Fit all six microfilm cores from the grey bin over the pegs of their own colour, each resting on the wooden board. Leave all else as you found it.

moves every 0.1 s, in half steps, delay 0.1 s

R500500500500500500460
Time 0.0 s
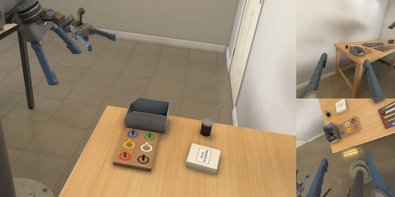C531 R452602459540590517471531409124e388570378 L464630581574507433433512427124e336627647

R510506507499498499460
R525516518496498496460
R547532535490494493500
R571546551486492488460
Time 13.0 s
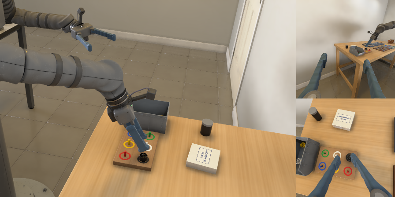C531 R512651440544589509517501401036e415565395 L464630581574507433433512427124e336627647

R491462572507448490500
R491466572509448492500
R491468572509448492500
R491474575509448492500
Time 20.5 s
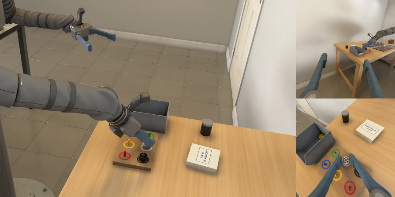C531 R517658450553576537558500418023e412576394 L464630581574507433433512427124e336627647

R500514500
R500516500
R500516500
hold
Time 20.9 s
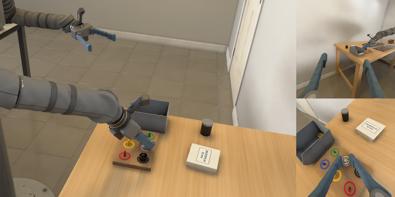C531 R517660450553576537558500418023e412578394 L464630581574507433433512427124e336627647

hold
hold
R500502500500500500513
hold
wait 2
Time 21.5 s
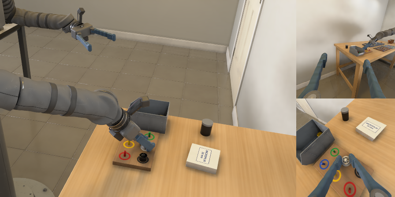C531 R517661450553576537558500418030e412578394 L464630581574507433433512427124e336627647

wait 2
R500498500
R499478499
R496456501500502500500
R490428515500510500500
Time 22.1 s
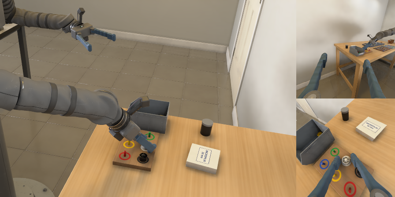C531 R517661450553576537558500418036e412578394 L464630581574507433433512427124e336627647

R479416536501520501500
R473412559503532503500
R466420574506540503500
R462436588506546503500
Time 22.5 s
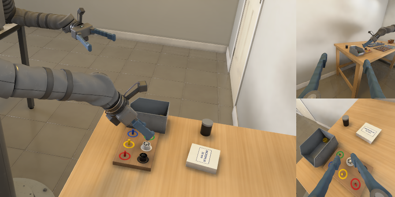C531 R514649454555577533550501414036e411571392 L464630581574507433433512427124e336627647

R458454598506550500500e533484529
R455474609506550500500
R449492615507550499500
R447508616507548499500
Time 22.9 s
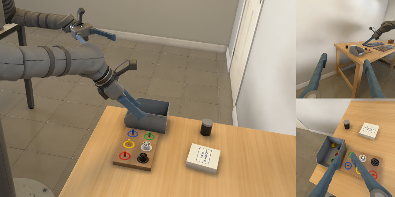C531 R507641469561577520527504404036e415568395 L464630581574507433433512427124e336627647

R449516609506546500500
R457516591504538499500e567506585
R467514567503530500500e557486575
R479510542e538478552
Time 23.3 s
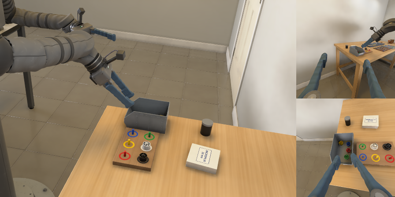C531 R499643486564576507502507400036e425571407 L464630581574507433433512427124e336627647

R491504520
hold
hold
hold
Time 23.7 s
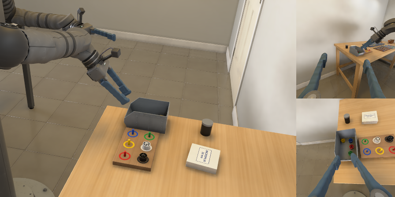C531 R496644491565576503495508400036e430568414 L464630581574507433433512427124e336627648

R511514500500500500493
R524530502
R541552502
R552566503
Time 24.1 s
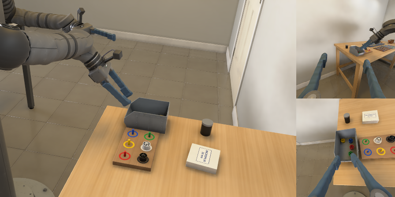C531 R498646491565576503495508400036e430569415 L464630581574507433433512427124e336627647

R555568503e512542530
R551562501
R537550501
R524536499
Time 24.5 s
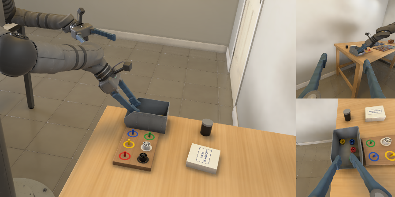C531 R507656492564576502495508400029e432576419 L464630581574507433433512427124e336627648

R513526499
R507516502
R506510503
R504506504
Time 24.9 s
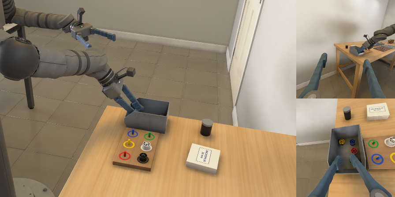C531 R509660492565576502495508400029e433579421 L464630581574507433433512427124e336627648

R506506506
R506504506
R504500504
R501494501501502501500
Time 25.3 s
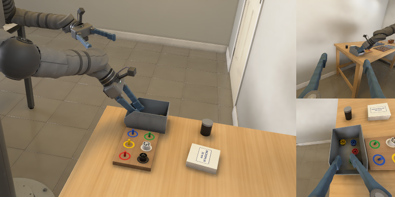C531 R510660493565576502495508400029e433579422 L464630581574507433433512427124e336627647

R499492493498512504500e508484512
R496492487497522506500e515478524
R495496483494532508500e523468539
R495498480494536511500e526464547
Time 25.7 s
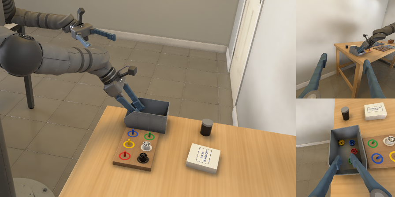C531 R510659492563578496486506401029e435576425 L464630581574507433433512427124e336627647

R493500479494538511500e526466550
R493500479494538511500e523466550
R493502481496532510500e520470547
R496502484496526507500e516474540
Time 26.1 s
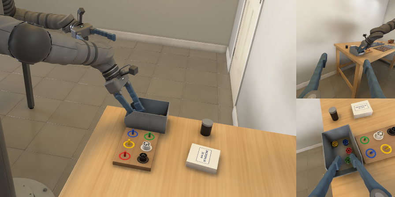C531 R509660488556581482466502406029e439571433 L464630581574507433433512427124e336627648

R496502490497516506500
hold
R499500499499504501500
hold
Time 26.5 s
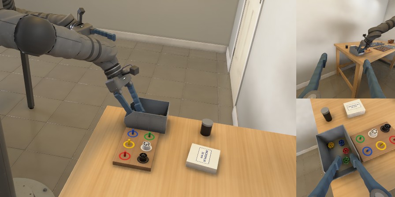C531 R508660487553582477460500409029e440569435 L464630581574507433433512427124e336627648

hold
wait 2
R501502501
R501506501
R501512501
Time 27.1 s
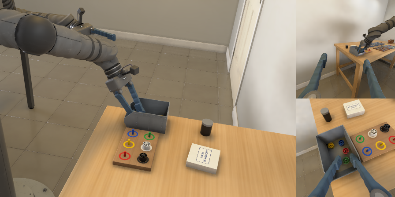C531 R508660487553582476459500409029e440569436 L464630581574507433433512427124e336627647

R500518500
R500524500
R500522500
R500518500
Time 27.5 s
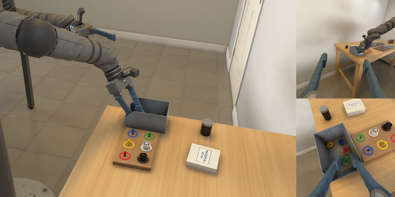C531 R508663487552582476459500409029e440571437 L464630581574507433433512427124e336627647

R500510500
hold
hold
hold
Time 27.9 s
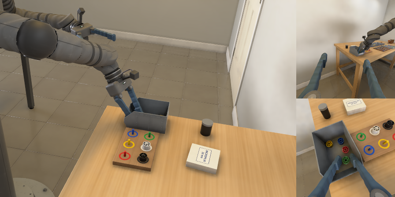C531 R508665487553582476459500409029e440572437 L464630581574507433433512427124e336627647

R500500500500500500485
hold
hold
hold
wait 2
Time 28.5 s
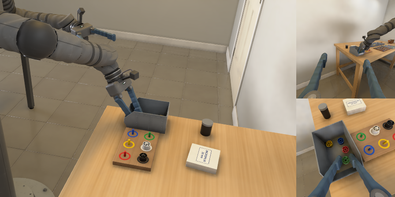C531 R508665487553582476459500409023e440572437 L464630581574507433433512427124e336627647

R500498500
R500480500
R500456500
R501424504
R503398506
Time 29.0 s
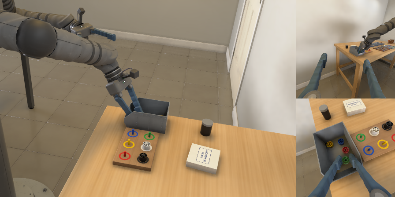C531 R508661487553582477459500409023e440569436 L464630581574507433433512427124e336627647

R510384496499498501500
R516386474499492501500
R530414439501480501500
R536450408501470501500
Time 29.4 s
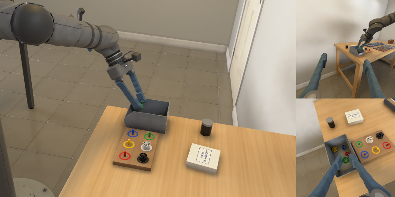C531 R510643486553582478461500408023e438558430 L464630581574507433433512427124e336627647

R544494389501460501500
R542528391500456500500e446524397
R533558413500458497500e455540421
R523578440500462497500e467548445
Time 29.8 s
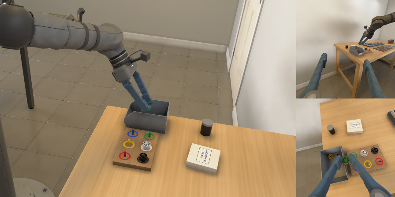C531 R516641472555582487478500402023e432559418 L464630581574507433433512427124e336627647

R512574466501470499500
R506562483501480499500
R503540492500488500500
R500526497500492500500
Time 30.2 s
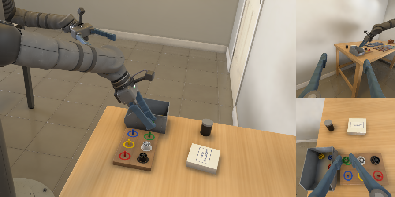C531 R519652464557582498496500400023e428566411 L464630581574507433433512427124e336627647

hold
hold
R500502500
hold
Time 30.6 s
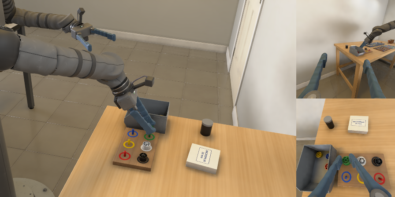C531 R519655464557582500499500400023e428568410 L464630581574507433433512427124e336627647

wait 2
R501502499
R501504499
R501508499
R500510500
R500512500
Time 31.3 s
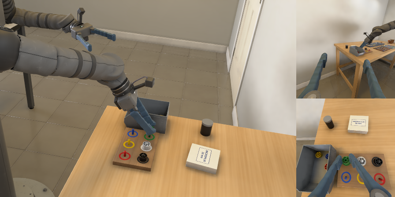C531 R519656463557582500499500400023e428569410 L464630581574507433433512427124e336627647

R499514501
R500516500
R500516500
R500516500
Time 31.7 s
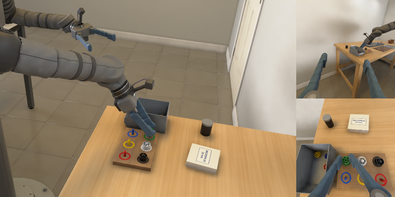C531 R519659463557582500500500400023e428570411 L464630581574507433433512427124e336627647

R500514500
R500516500
R500512500
hold
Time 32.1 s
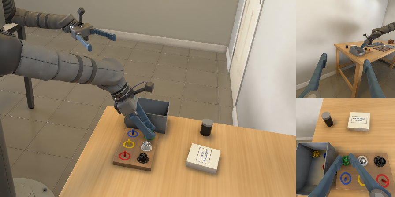C531 R519661463557582500499500400023e428571411 L464630581574507433433512427124e336627647

R500504500
hold
hold
R500500500500500500512
hold
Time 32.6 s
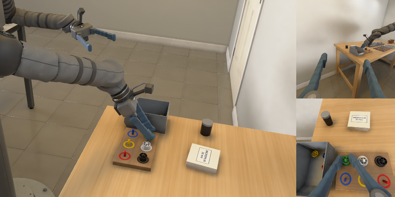C531 R519662463557582500499500400023e428572411 L464630581574507433433512427124e336627647

hold
hold
R500498500
R497480500
R496460501
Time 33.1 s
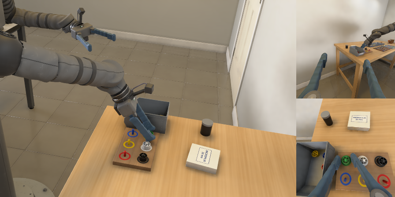C531 R519662463557582500499500400035e428572411 L464630581574507433433512427124e336627647

R490432504501504499500
R484412509502508496500e491446484
R474402525504516493500e495442491
R465406544506524492500
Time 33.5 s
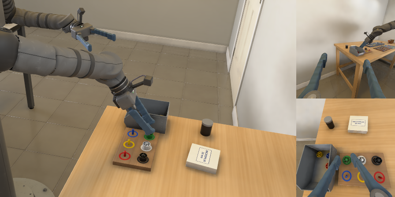C531 R518653464558582499498501400035e427567409 L464630581574507433433512427124e336627647

R457436574506528492500
R456468596506526492500
R459498605506524492500
R465512602506522492500
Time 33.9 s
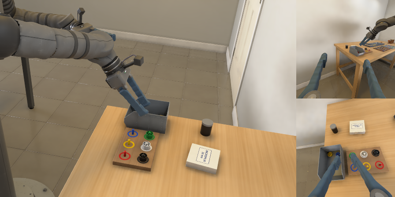C531 R512641473561579494485504401035e429561412 L464630581574507433433512427124e336627647

R472516584504518493500
R480514566502512496500
R488510539
hold
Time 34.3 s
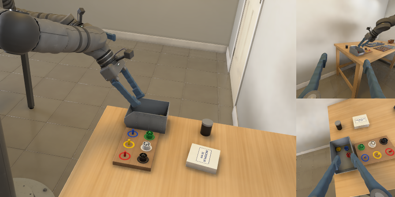C531 R507643488563577490475508403035e435563423 L464630581574507433433512427124e336627647

R498502507500502500500
hold
hold
R500500500
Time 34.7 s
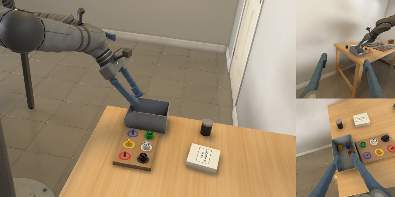C531 R506644490563576488474507404035e436563425 L464630581574507433433512427124e336627648

R501502499500500500494
R511514497e501504504
R523530495e503516509
R540550493e505532514
R551566490e507548519
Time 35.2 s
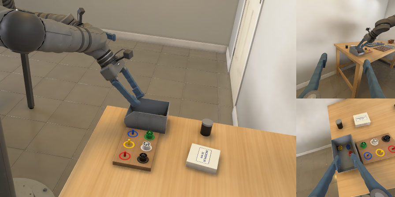C531 R508646490563577488473507404029e437565427 L464630581574507433433512427124e336627647

R555568489e505550520
R550562489
R537548492
R524536496
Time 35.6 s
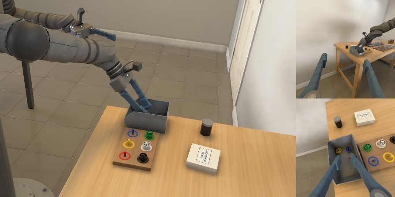C531 R516657488563577488473507404029e438573430 L464630581574507433433512427124e336627648

R513524499
R506516500501498499500
R497510508501488499500
R488506517501476499500
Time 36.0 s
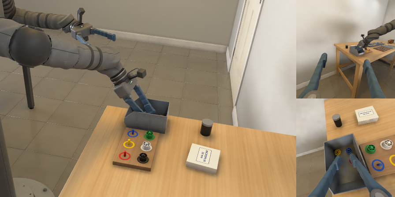C531 R519660488563577488474507404029e438575431 L464630581574507433433512427124e336627648

R481506524500468500500
R478506526500466500500
R482500522501474501500
R488494511501486501500
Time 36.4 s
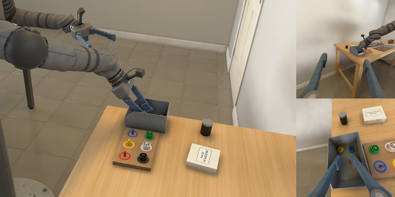C531 R517660491565576499489507401029e436575426 L464630581574507433433512427124e336627647

R493494498498504504500
R496494487497518506500
R496496482496530510500
R496500479496536510500e519482540
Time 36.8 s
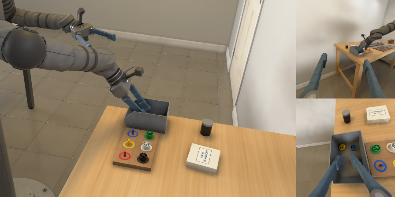C531 R515659492564577499489507401029e436574427 L464630581574507433433512427124e336627647

R495500477494538511500e519484546
R493502479494536511500e519486546
R495502480496532510500
R496502484496526507500
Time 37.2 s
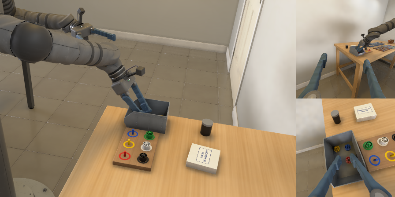C531 R515660488557580485470503405029e439572433 L464630581574507433433512427124e336627648

R497502491497518506500
R499500496497510503500
hold
hold
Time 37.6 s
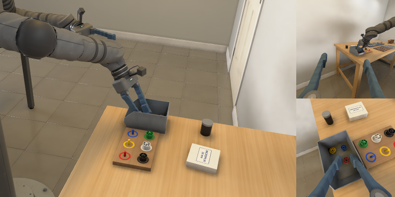C531 R514660486552582477459500409029e440572437 L464630581574507433433512427124e336627648

hold
R501504499
R501510499
R501520499
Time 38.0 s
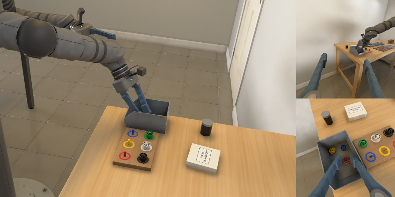C531 R514660486552582476459500409029e440572437 L464630581574507433433512427124e336627647

R501526499
R499524499
R499520499
hold
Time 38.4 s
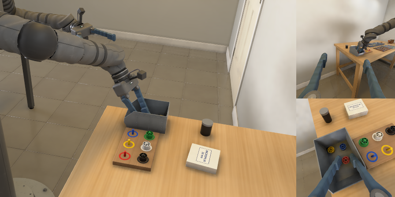C531 R514664486552582476459500409029e440574438 L464630581574507433433512427124e336627647

hold
hold
hold
R500500500500500500485
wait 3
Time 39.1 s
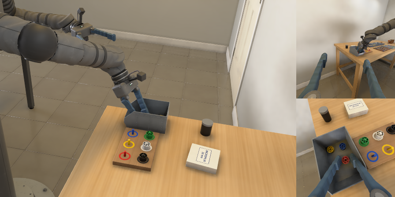C531 R514665486552582476459500409029e440575438 L464630581574507433433512427124e336627647

hold
hold
R500496500
R500478500
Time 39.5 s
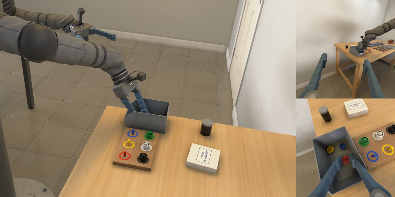C531 R514665486552582476459500409023e440575438 L464630581574507433433512427124e336627647

R501452501
R503418506
R501392507
R493384484500496500500
